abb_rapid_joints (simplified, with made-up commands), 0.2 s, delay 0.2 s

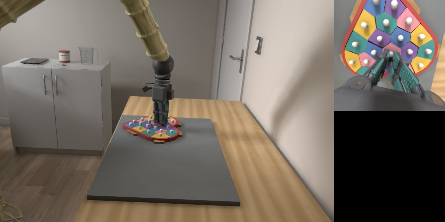R joints 129 10 11 96 -25 -37 76, 790 -208 864, -1 0 -100, 83 56 -1, 12. Torso joints 615. Base. Camera 163 -1203 1310, 52 79 -33, 84 -54 4
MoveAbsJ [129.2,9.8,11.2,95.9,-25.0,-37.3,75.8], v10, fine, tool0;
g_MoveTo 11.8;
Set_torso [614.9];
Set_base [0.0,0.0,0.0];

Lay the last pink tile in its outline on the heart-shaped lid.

MoveAbsJ [128.5,9.7,11.1,95.7,-24.9,-36.8,75.7], v20, fine, tool0;
g_MoveTo 0.0;
Set_base [0.2,0.1,0.0];
